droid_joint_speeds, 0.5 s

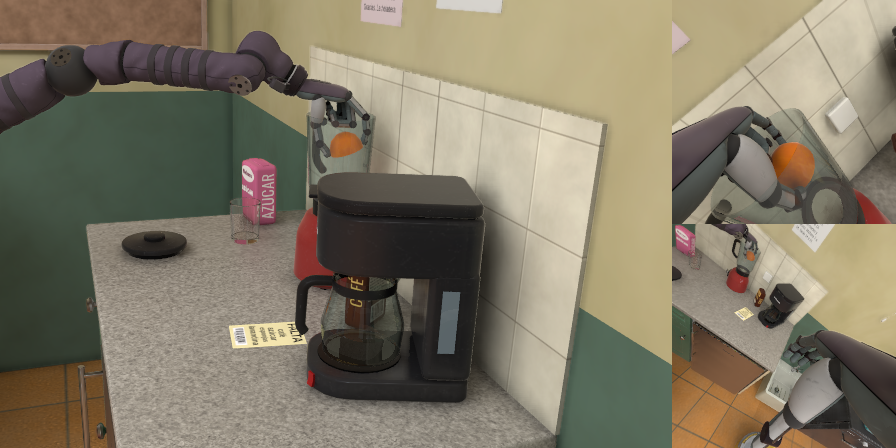R joints -23 3 -23 67 7 83 -44, 514 -337 1385, 0 0 -100, 77 64 0, 114, tips 15 -24 137, 21 109 141, 4 109 141, -13 110 136, -28 111 118. L joints 27 46 28 48 -69 35 35, 834 552 1198, 32 15 -94, -85 -40 -35, 41, tips 15 -3 140, 15 -80 141, 7 -38 66, -10 -36 58, -23 -36 51. Torso joints 582. Camera 1288 -831 1496, -30 90 -31, 94 33 4

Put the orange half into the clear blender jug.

[0.00, 0.00, 0.00, 0.00, 0.00, 0.00, 0.00, 0.00, 0.000, 0.000, 0.000, 0.000, 0.000, 0.000, 0.000, 0.000, 0.000, 0.000, 0.000, 0.000, 0.000, 0.000, 0.000, 0.01, 0.04, -0.02, 0.02, 0.03, 0.00, -0.01, 0.63, -0.002, 0.028, 0.000, -0.001, -0.027, 0.004, 0.000, 0.000, 0.000, 0.000, 0.000, 0.000, 0.000, 0.000, 0.000, 0.000]
